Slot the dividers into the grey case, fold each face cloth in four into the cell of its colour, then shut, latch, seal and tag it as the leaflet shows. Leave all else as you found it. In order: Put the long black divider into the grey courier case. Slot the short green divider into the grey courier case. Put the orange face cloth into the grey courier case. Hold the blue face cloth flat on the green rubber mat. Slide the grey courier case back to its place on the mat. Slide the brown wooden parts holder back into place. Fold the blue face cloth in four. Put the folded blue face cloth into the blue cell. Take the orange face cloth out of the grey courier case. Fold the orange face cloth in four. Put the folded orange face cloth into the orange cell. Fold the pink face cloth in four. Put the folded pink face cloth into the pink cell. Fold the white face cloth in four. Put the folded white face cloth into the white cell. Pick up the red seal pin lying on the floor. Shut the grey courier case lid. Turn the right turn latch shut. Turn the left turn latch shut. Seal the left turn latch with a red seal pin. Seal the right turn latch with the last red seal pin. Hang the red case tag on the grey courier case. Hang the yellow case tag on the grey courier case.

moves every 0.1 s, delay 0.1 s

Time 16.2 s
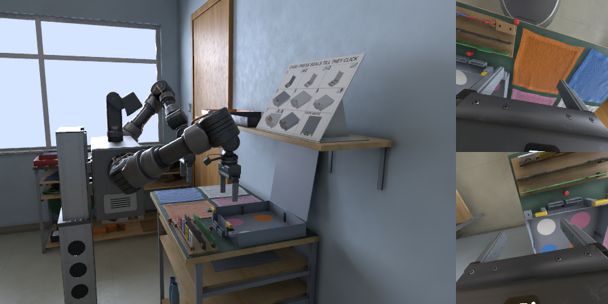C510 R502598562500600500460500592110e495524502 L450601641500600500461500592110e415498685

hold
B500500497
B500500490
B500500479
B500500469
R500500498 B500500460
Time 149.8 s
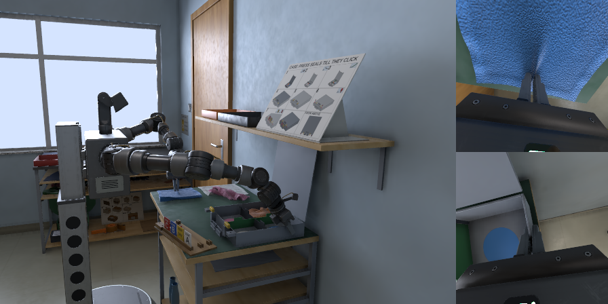C510 R570643581549585520537500407004e474567563 L420648746500600500407500464006e385544783

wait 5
R500501500500500500500
hold
hold
hold
R500500501
hold
hold
hold
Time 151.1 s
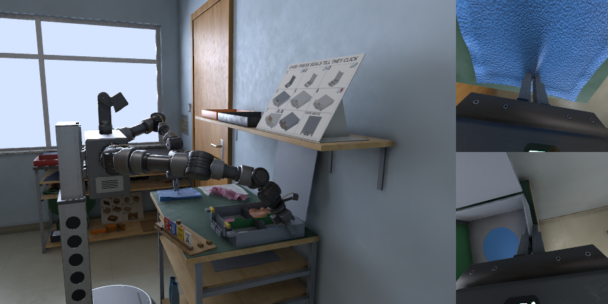C510 R570643581549585520537500407004e474567563 L420648746500600500407500464006e385544783

R500500500500500500520
hold
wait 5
R501500501500500500506
R501496499500501500500
R500491498
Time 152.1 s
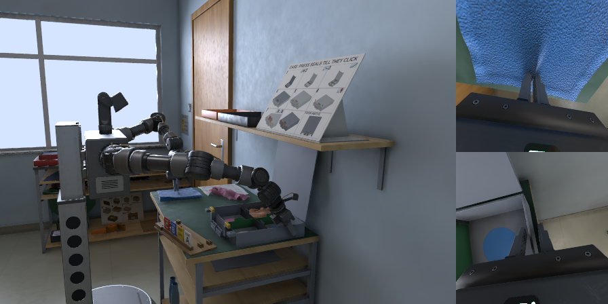C510 R570643581549585520537500407024e474567563 L420648746500600500407500464006e385544783

R498482497500501500500
R495476497
R494469498
R491467499500501501500
R484473502502503503500
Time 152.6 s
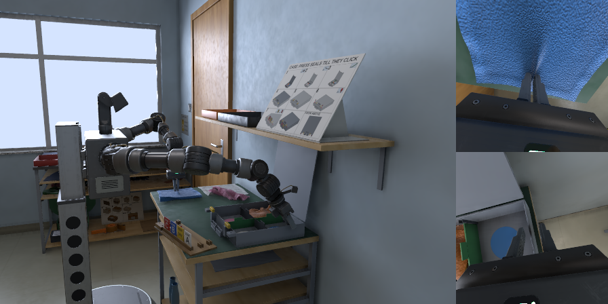C510 R568633579550585519536500407030e472560558 L420648746500600500407500464006e385544783

R475482505504506505500
R468489507505509508500
R464493508506510509500
R462495509507510509500
R462495509507510509500
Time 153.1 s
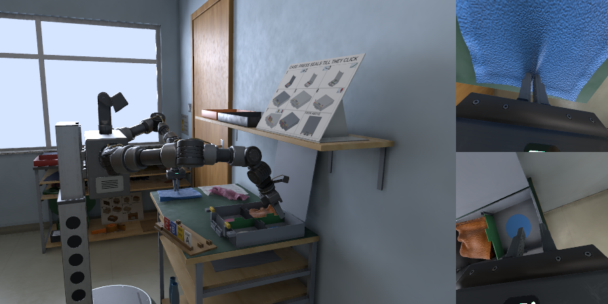C510 R555623581544588519524509403030e466553548 L420648746500600500407500464006e385544783

R462495510507510510500
R462495510507510510500
R463495510507511510500
R462494510507511510500e488498484
R462495510507510510500e488497485
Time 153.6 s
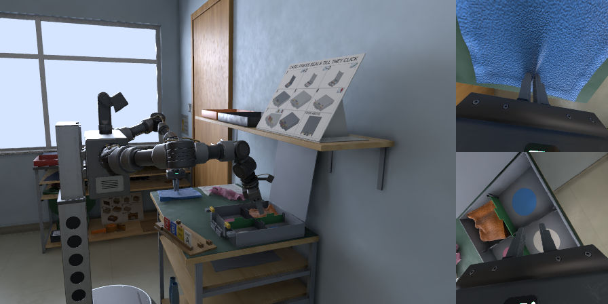C510 R533620586533592524501525403030e458551536 L420648746500600500407500464006e385544783

R462494510507510509500
R462495510507511510500
R463495511507510510500
R463497512506510511500
R463499512505510512500
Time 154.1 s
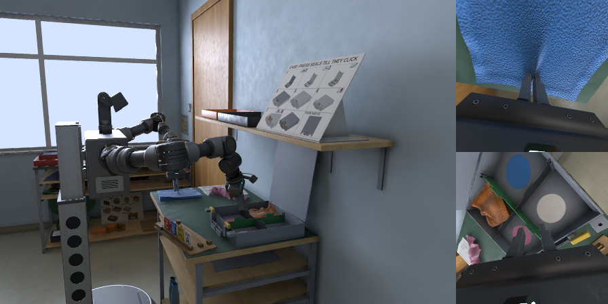C510 R513617591522593530478535409030e453552528 L420648746500600500407500464006e385544783

R463502513504510513500
R465504514503509514500
R465505514502509515500
R465505515502509515500
R465505515502508514500
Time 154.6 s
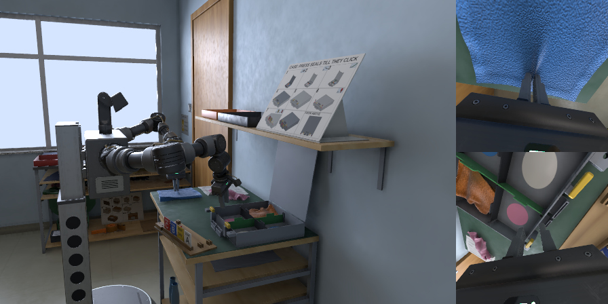C510 R494618597506594532455531417030e452553527 L420648746500600500407500464006e385544783

R465505514502508514500e499499499
R465504514502509515500
R465504515502509515500
R465504515502509515500
R465504514502509514500
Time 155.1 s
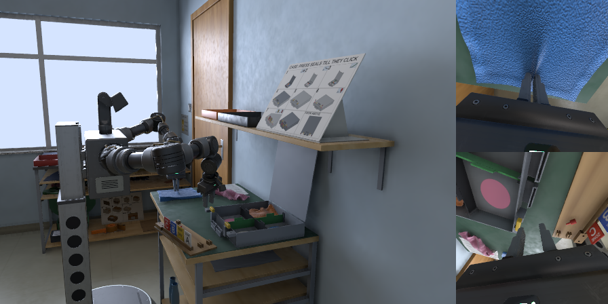C510 R477620603489593535437521425030e452554527 L420648746500600500407500464006e385544783

R465504514502509514500
R465504514502509514500
R466504515503508514500
R467506514502507513500
R472514511501505509500
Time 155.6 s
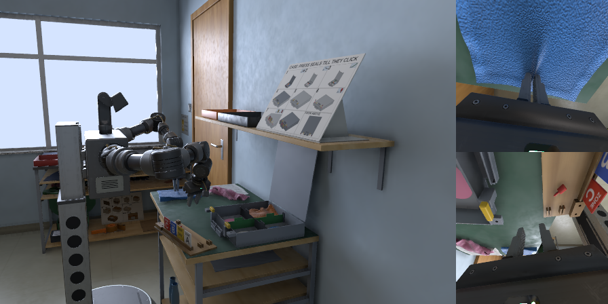C510 R459622610473587541423506437030e451557525 L420648746500600500407500464006e385544783

R476522508501503505500
R480526506
R483523504
R488517503
R493510502e501499500
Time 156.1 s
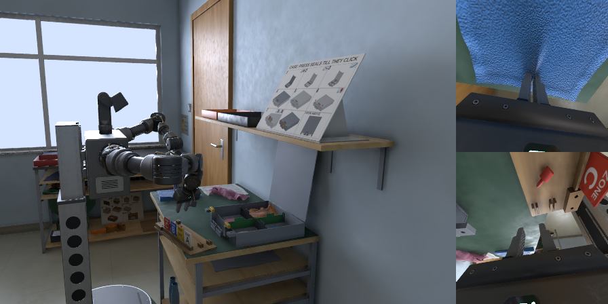C510 R446632614468584544419500441030e451563525 L420648746500600500407500464006e385544783

Re501498499
R500501501
hold
hold
hold
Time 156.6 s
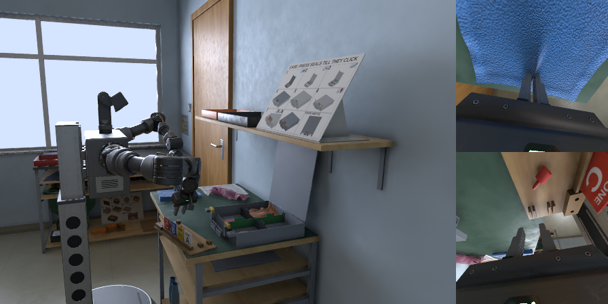C510 R444635615468584544419500441030e451563525 L420648746500600500407500464006e385544783

hold
R500502500
R500504499
R499507498
R498510497500499500500
R497513497
R498515498
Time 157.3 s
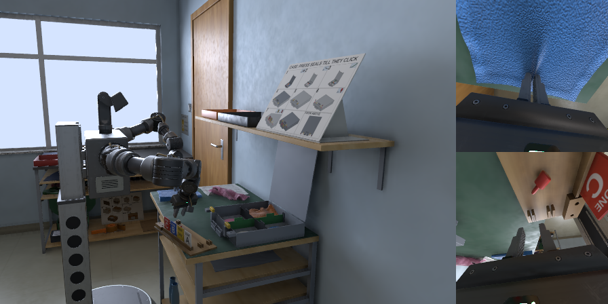C510 R444638613467584544420500440030e451565525 L420648746500600500407500464006e385544783

R499515499
R501512500
R501509501
R501506501
hold
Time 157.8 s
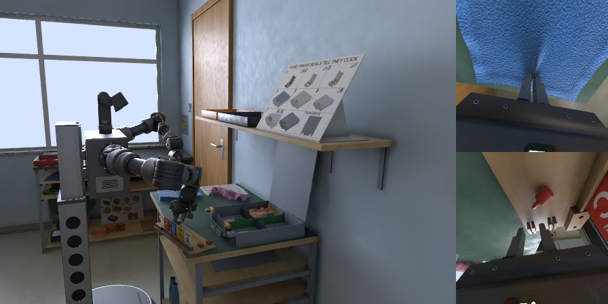C510 R443644613467584544420500440030e451567525 L420648746500600500407500464006e385544783

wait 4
R500499501
hold
R500500501
hold
hold
hold
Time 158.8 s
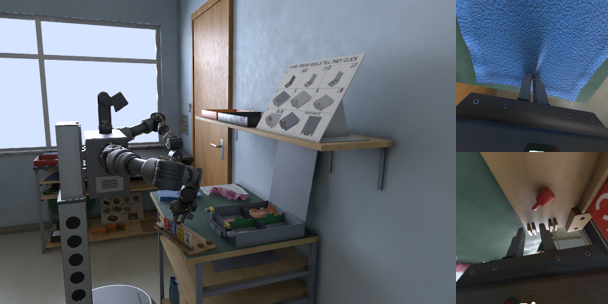C510 R443645613467584544420500440030e452567525 L420648746500600500407500464006e385544783

R500500500500500500493
hold
hold
R501500501500500500493
hold
R501500501500500500494
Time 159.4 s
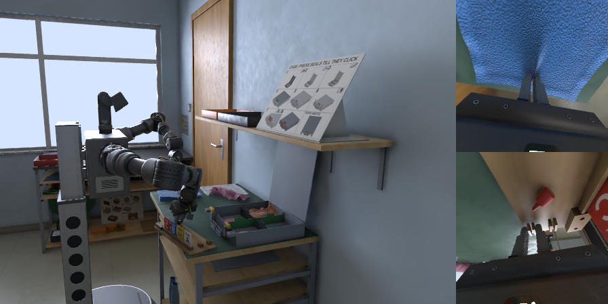C510 R443645613468584544420500440017e452567525 L420648746500600500407500464006e385544783

hold
R500500501500500500495
hold
R500500501500500500495
hold
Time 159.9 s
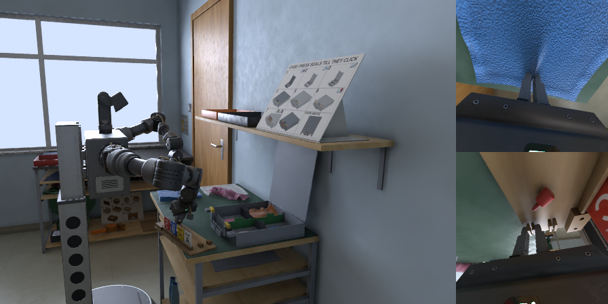C510 R443645613467584544420500440014e452567525 L420648746500600500407500464006e385544783

hold
R501500501
R502500501
R503500502500501500500
R505500502500502500500
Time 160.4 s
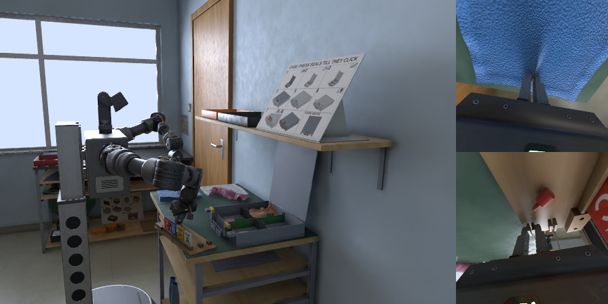C510 R444645613468584544420500441014e452567525 L420648746500600500407500464006e385544783

R506500502500502500500
R507500502500503500500
R507500503500503499500
R507500503500503499500
R508500503500503499500
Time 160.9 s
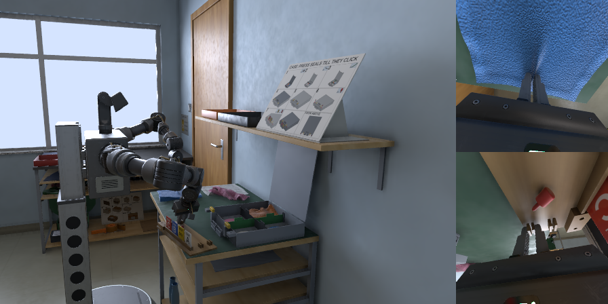C510 R446645614469584545417500444014e452567526 L420648746500600500407500464006e385544783

R508500503500503500500
R508500503500503500500
R507500503500502500500
R507500502500502499500
R507500502500502499500
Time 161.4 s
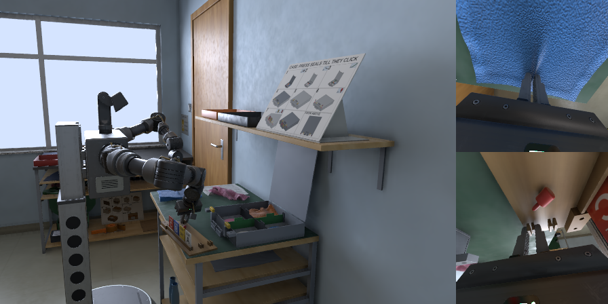C510 R450645615472584546414500448014e452567526 L420648746500600500407500464006e385544783

R508500502500503500500
R508500503500503500500
R507500502500502500500
R507500502500502500500
R507500502500502500500
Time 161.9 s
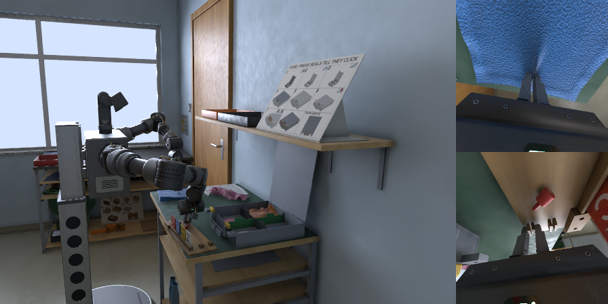C510 R454645616474584548412500453014e453567526 L420648746500600500407500464006e385544783

R507500502500502499500
R507500502501502499500
R507500502501503500500
R507500502500503500500e501495501
R507500502500502500500e502495501
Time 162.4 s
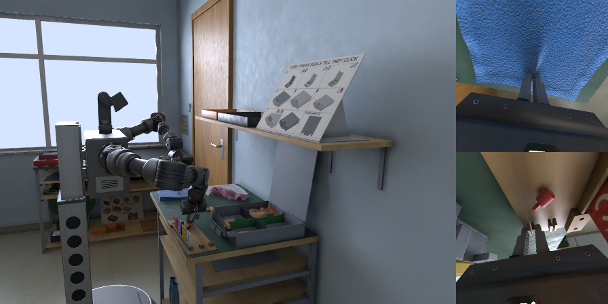C510 R457645616477584549410500457014e453568527 L420648746500600500407500464006e385544783

R508500501500502500500e500500502
R506500501500502500500e500501500
R504500501
hold
hold
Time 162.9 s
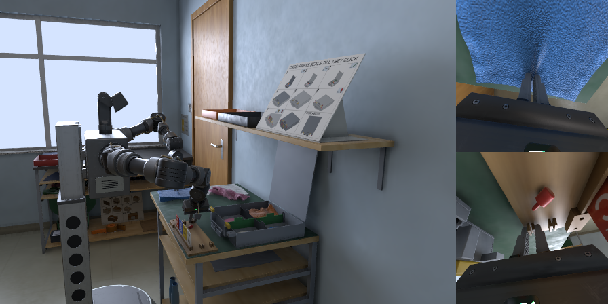C510 R459645617478584550408500460014e453567527 L420648746500600500407500464006e385544783

hold
R501500501500500499516
hold
hold
R501500500500500500500
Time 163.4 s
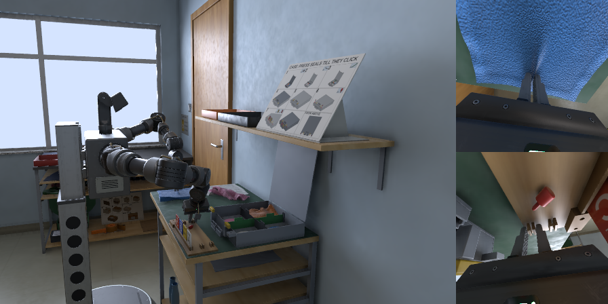C510 R460645617479584550408500460030e453567527 L420648746500600500407500464006e385544783

hold
hold
R500500501
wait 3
R500497500
R500492500
R501484501
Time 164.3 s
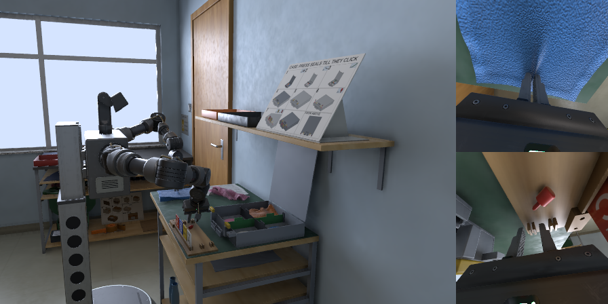C510 R460644617479584550408500460030e453566527 L420648746500600500407500464006e385544783

R501477501
R500470501
R500466502
R499469506499500500500
R498475512497500499500
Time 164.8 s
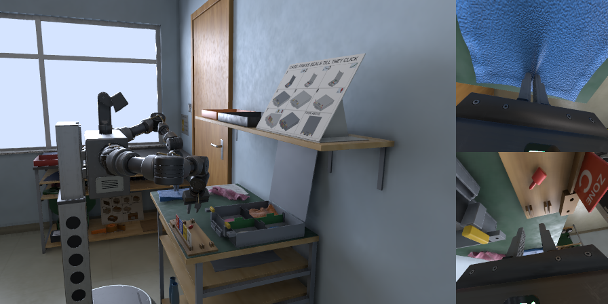C510 R460630617479584550408501460030e452561526 L420648746500600500407500464006e385544783

R498484522494500498500
R496492530492500497500e527479536
R496497535491501497500e530477545
R495498536492501497500e528479549
R495498535492500497500e525480552
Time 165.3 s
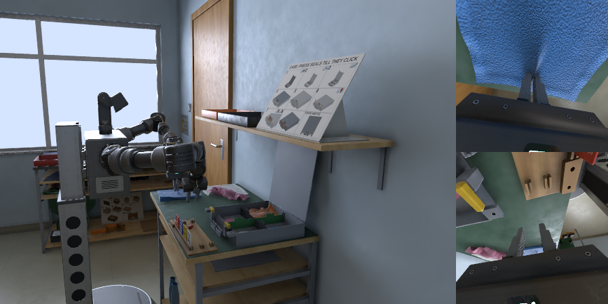C510 R458624630483590539408500461030e464551544 L420648746500600500407500464006e385544783

R496497534491500497500
R496497535491501497500
R495497535491501496500
R495497535492501496500
R495498534492500497500
